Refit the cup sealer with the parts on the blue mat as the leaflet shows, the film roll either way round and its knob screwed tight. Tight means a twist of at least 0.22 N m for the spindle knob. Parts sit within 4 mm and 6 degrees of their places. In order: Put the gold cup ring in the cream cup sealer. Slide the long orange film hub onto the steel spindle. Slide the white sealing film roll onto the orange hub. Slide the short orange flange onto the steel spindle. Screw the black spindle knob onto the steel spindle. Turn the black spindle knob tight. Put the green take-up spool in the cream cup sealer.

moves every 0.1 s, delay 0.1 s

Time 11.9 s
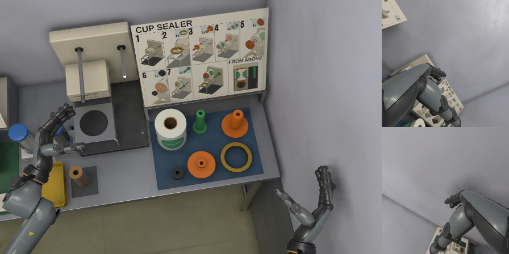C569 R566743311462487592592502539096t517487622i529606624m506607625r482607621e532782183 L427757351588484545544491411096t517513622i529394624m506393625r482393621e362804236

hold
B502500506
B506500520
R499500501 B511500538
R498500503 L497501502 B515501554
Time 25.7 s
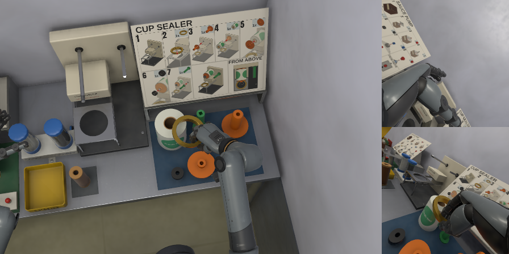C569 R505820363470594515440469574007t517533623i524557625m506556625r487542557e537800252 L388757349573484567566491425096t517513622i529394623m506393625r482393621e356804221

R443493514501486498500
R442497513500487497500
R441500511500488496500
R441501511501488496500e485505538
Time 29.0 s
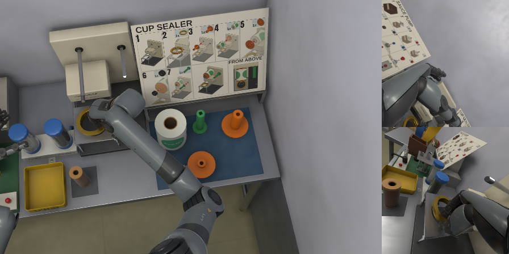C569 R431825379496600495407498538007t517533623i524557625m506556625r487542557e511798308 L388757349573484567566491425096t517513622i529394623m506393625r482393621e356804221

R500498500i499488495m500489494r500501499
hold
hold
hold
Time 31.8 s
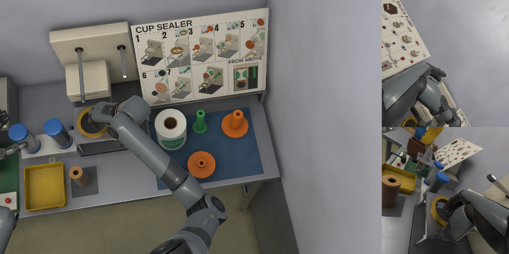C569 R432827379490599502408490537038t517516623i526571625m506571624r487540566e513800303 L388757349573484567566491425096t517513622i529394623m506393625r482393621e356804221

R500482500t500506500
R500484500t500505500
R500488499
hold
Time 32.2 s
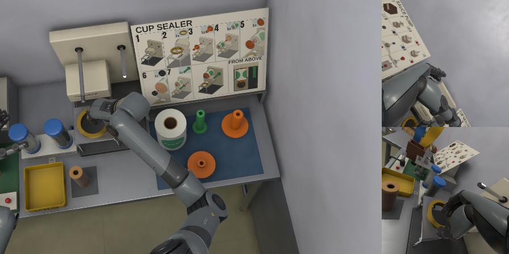C569 R432821379490599502408490538033t517521624i526571625m506571624r487540567e514799305 L388757349573484567566491425096t517513622i529394623m506393625r482393621e356804221

R500498500t500501500
hold
hold
R506500501499503501500t500495500i501506500m500505500
R514499502498506503500t500489500i501511500m500511500
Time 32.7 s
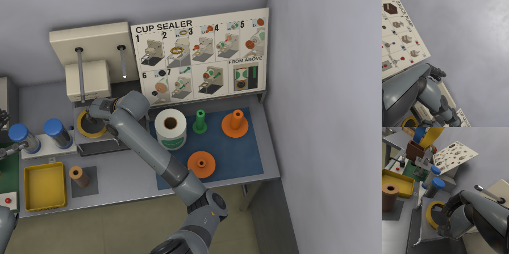C569 R432819379490599502408490538032t517523624i526571625m506571624r487540567e514799305 L388757349573484567566491425096t517513622i529394623m506393625r482393621e356804221

R528498503496512505500t500489500i501511500m500511500
R541498503494517508500
R553498504493522511500
R560497505493525512500
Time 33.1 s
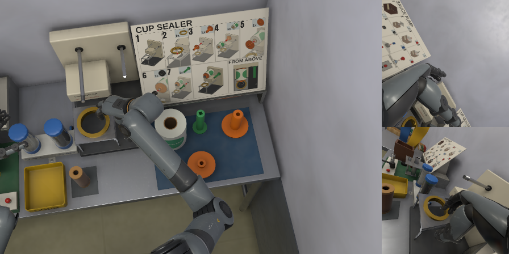C569 R443818380482598499416486553054t517512624i527582625m506583624r487540567e519800299 L387757349573484567566491425096t517513622i529394623m506393625r482393621e356804221

R564496505493526512500e514509462
R564497504494526512500
R564498503495527512500
R564498503495527513500
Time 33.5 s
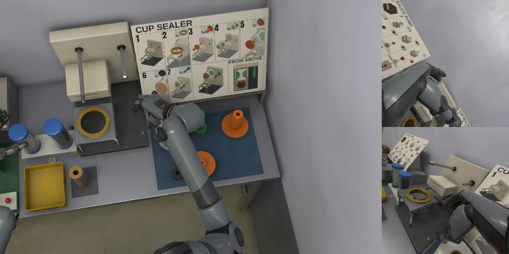C569 R469817383464593499446479582056t517511624i527583625m506583624r487540567e526804283 L388757349573484566566491425096t517513622i529394623m506393625r482393621e356804221

R564499502496526513500
R565502501496526513500
R564504501496527513500
R564506500496527513500
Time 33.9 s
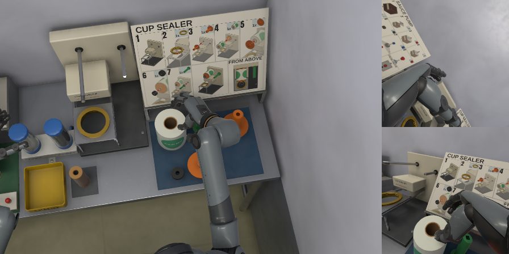C569 R497816384448585511486479597056t517511624i527583625m506583624r487540567e527806270 L388757349573484566566491425096t517513622i529394623m506393625r482393621e356804221

R563510499497527513500e489506485
R563513498497527513500e487507489
R562517497497526512500
R560519497497526512500
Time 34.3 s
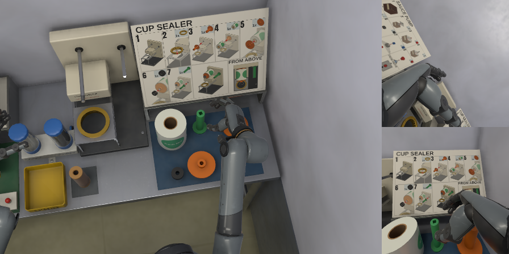C569 R524820384440574530529486595056t517511624i527583625m506583624r487540567e523809263 L388757349573484567566491425096t517513622i529394623m506393625r482393621e356804221

R553520497497524511500
R544519497497520510500
R531514499498514506500
R518509499499509503500
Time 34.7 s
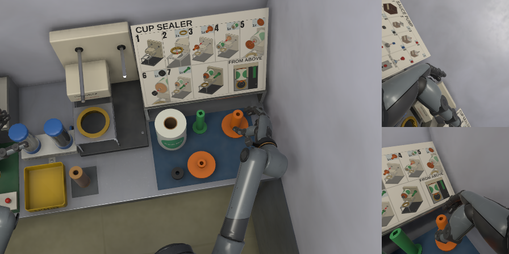C569 R547828383441566547561498579056t517511624i527583625m506583624r487540567e520810262 L388757349573484567566491425096t517513622i529394623m506393625r482393621e356804221

R507504500
R502502500
R500500500500500500500
hold
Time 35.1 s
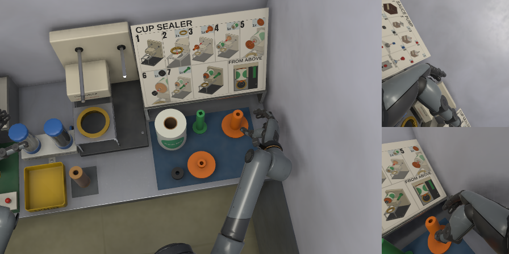C569 R552830383443564551567500574056t517511624i527583625m506583624r487540567e519810263 L388757349573484567566491425096t517513622i529394623m506393625r482393621e356804221

R499500501
R497503503
R493508506
R488514511500501500500
R485518515
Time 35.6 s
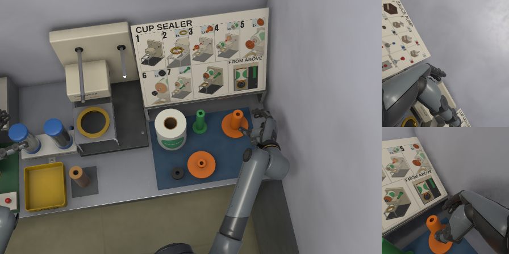C569 R550833385443564551567500574056t517511624i527583625m506583624r487540567e518811264 L388757349573484567566491425096t517513622i529394623m506393625r482393621e356804221

R485519516
R486517514e495501508
R490512509e501499502
R494506505e504499499
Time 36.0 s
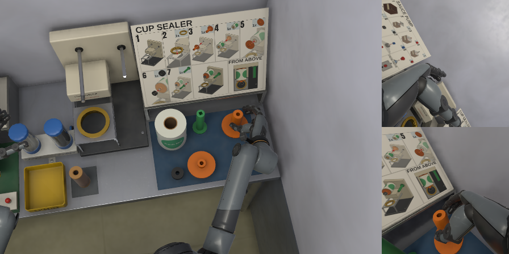C569 R544840391443564551567500574056t517511624i527583625m506583624r487540567e515812268 L388757349573484567566491425096t517513622i529394623m506393625r482393621e356804221

R498503501
hold
hold
hold
Rt500507500i500495500m500495500
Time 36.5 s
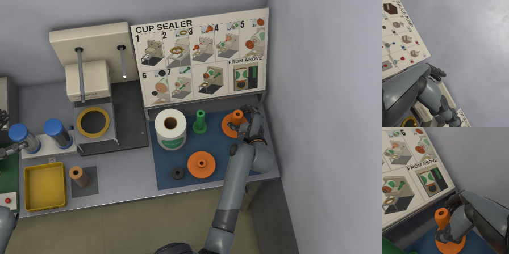C569 R543842392443564552568500574056t517511624i527583625m506583624r487540567e516811268 L388757349573484567566491425096t517513622i529394623m506393625r482393621e356804221

R500499500
Ri500495500m500495500
Rt500504500i500495500m500495500
Rt500504500i500495500m500495500
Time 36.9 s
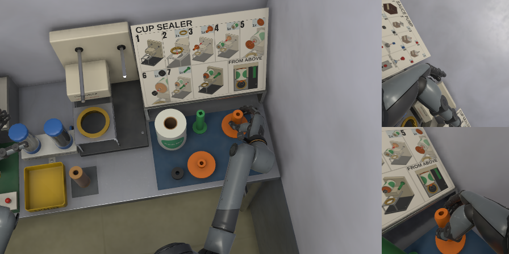C569 R543841392443564552568500574044t517517624i526578625m506578624r487540567e516811268 L388757349573484567566491425096t517513622i529394623m506393625r482393621e356804221

Rt500504500i499495500m500495500
R500500500t500504500i499495500m500495500
Rt500501500i499495500m500496500
Rt500499500i499494500m500501500
Rt501516496i499493498m500494498r500500499
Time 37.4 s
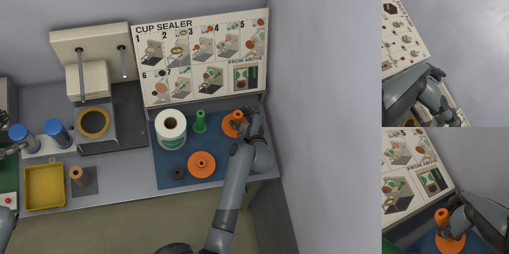C569 R543841392443564552568500574035t517520624i526571625m506572625r487540567e516811268 L388757349573484567566491425096t517513622i529394623m506393625r482393621e356804221

Rt503532490i499487496m500487495r500500497
Rt504535488i499485495m500485495
R500498500t503529491i499486496m500487496r500500497
R500496500r500500497
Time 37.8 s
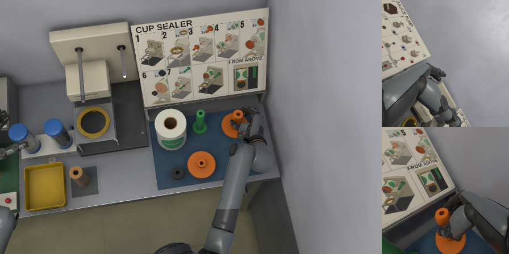C569 R543841392443564552568500574031t517523623i526570625m506571624r487541564e516811268 L388757349573484567566491425096t517513622i529394623m506393625r482393621e356804221

R500488498501499499500r500500497
R499479495503497498500r500500497
R497468491506494497500
R493459487509489495500t504532489i499486496m500483494r500501497
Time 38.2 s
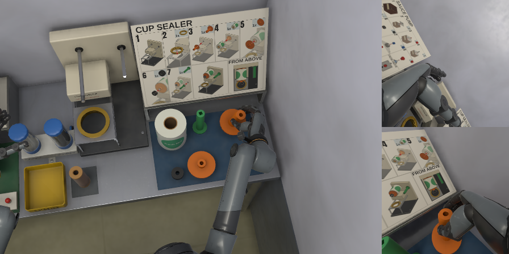C569 R543835391443564552565497576030t516524623i525568624m506572624r487541560e517811266 L388757349573484567566491425096t517513622i529394623m506393625r482393621e356804221

R488454483512485493500t505535486i499484495m500482493
R482454481515482492500t506539484i499482494m500480492r500501498
R474458481517480491500r500501499
R467463482518479490500r500501499
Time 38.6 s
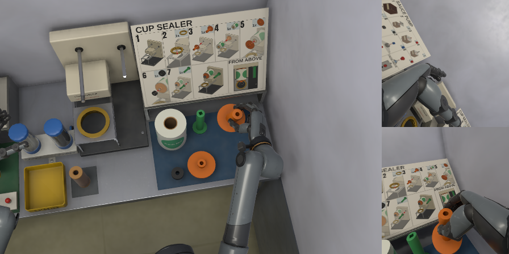C569 R537816384439561551546475585029t516525623i525568624m506572624r487542557e524808257 L388757349573484566566491425096t517513622i529394623m506393625r482393621e356804221

R461470484519478490500t505538484
R455475486519478491500
R451481488519479491500
R447486489520480491500
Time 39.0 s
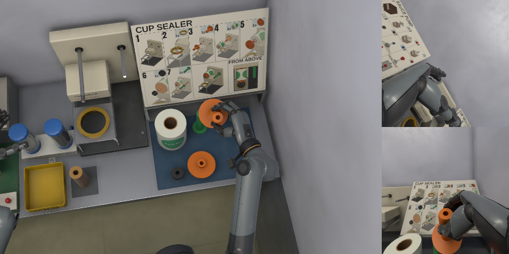C569 R519804377433557547514447584029t516525623i525568624m506572624r486543557e528805250 L388757349573484567566491425096t517513622i529394623m506393625r482393621e356804221

R444490490520481491500
R443493491519483492500
R442495492519484492500
R442497492519485492500e494503505
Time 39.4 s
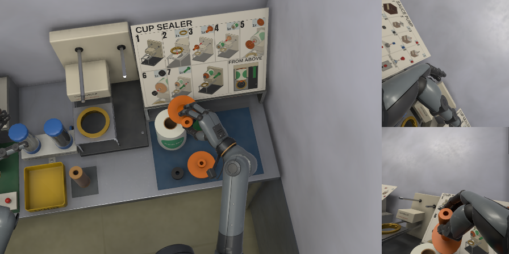C569 R496800373428554545485426565029t516525623i525568624m506572624r486543557e523808251 L388757349573484567566491425096t517513622i529394623m506393625r482393621e356804221

R442498492519487492500e496502504
R443498491518489492500e497502505
R442497491518490492500e499501506
R442498490518491491500e496502507
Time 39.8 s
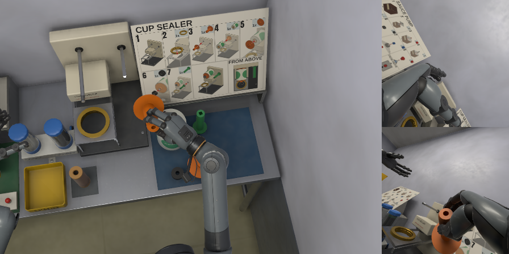C569 R471798369427550546466414539029t516525623i525568624m506572624r486543557e520810253 L388757349573484567566491425096t517513622i529394623m506393625r482393621e356804221

R442497489519493491500e490504506
R443496489519495491500
R446494489519497491500
R450493488517498490500e504500509
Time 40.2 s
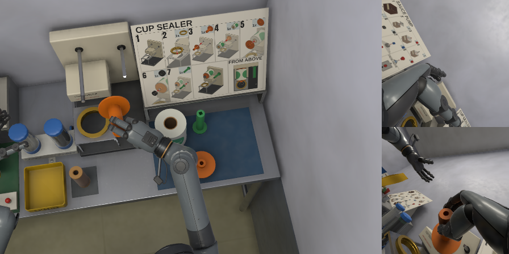C569 R446797365429546553451413510029t516525623i525568624m506572624r486543557e516811256 L388757349573484567566491425096t517513622i529394623m506393625r482393621e356804221

R457494489515499491500e509498511
R466495491512500493500
R477495493509500495500
R486496495505500497500
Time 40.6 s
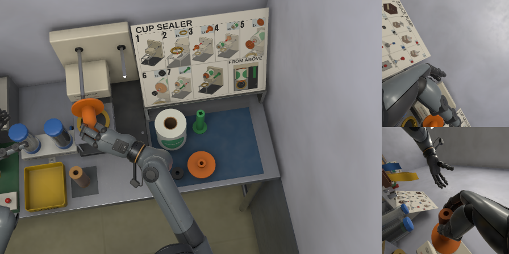C569 R429794361434543562441420492029t516525623i525568624m506572624r486543557e517811259 L388757349573484567566491425096t517513622i529394623m506393625r482393621e356804221

R493498497503500499500
R497499499501500500500
hold
Rm500479491
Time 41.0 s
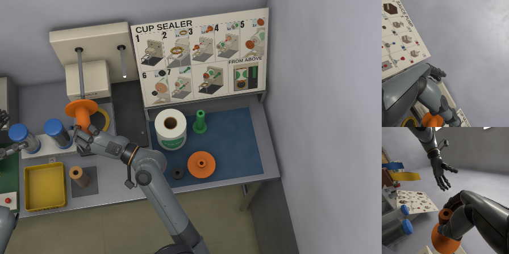C569 R426793360435542563439421489029t516525623i525568624m506572624r486543557e516811260 L388757349573484567566491425096t517513622i529394623m506393625r482393621e356804221

hold
R500500501501501500500
R499501502502502500500
R499502503503503500500
R499502504504504501500
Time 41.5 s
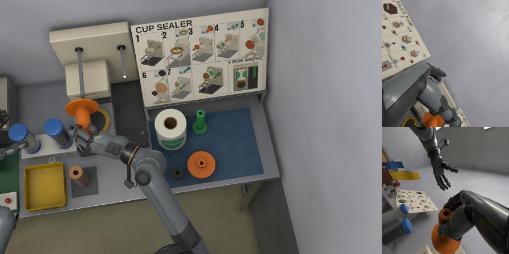C569 R426794361436541565439421489029t517525623i525568624m506572624r486543557e515812259 L388757349573484567566491425096t517513622i529394623m506393625r482393621e356804221

R498502505504504501500
R498502505504504501500
R499501505503503500500
R499501505502502500500
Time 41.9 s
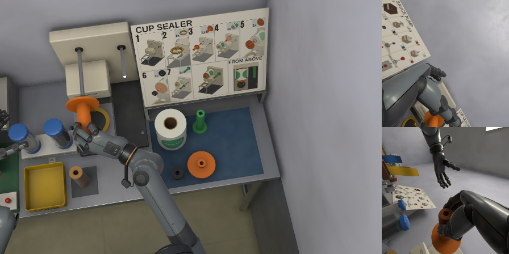C569 R425794363439536571440421489029t517525623i525568624m506572624r486543557e513812258 L388757349573484567566491425096t517513622i529394623m506393625r482393621e356804221

R499500505
R499500505
R500499506
R500499506
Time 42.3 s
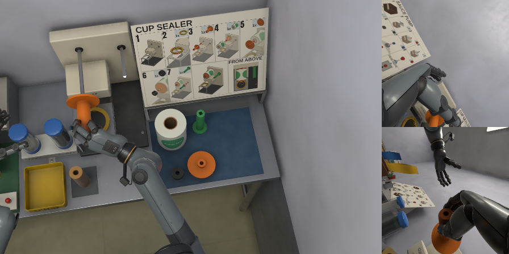C569 R425795365440535572439421488029t516525623i525568624m506572624r486543557e512812260 L388757349573484567566491425096t517513622i529394623m506393625r482393621e356804221

R499500504
R499500502
hold
hold
